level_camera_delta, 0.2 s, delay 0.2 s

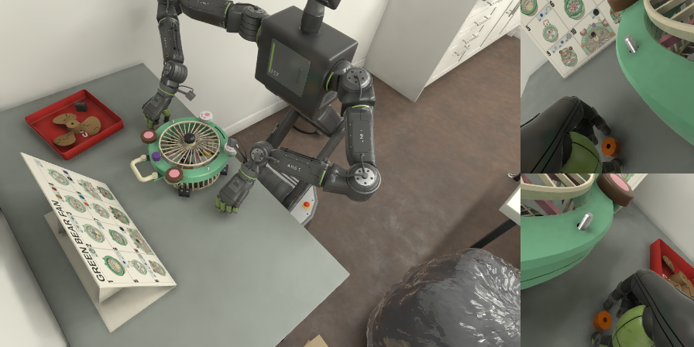R -263 947 900, 0 100 1, -69 1 -73, 20, tips 15 22 124, 15 71 126, 6 44 75, -10 40 66, -21 39 60. L 8 948 585, -1 100 0, 69 0 73, 20, tips 15 -22 124, 15 -72 125, 6 -43 74, -10 -40 66, -21 -39 59. Base. Camera 962, 9 79 60, 99 -12 0

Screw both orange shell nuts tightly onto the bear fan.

R500501500501500500488t500508500i500490500m500500500r500500500l500500500 L500501500500500500491t500494500i500506500m500500500r500500500l499500499 B500500500
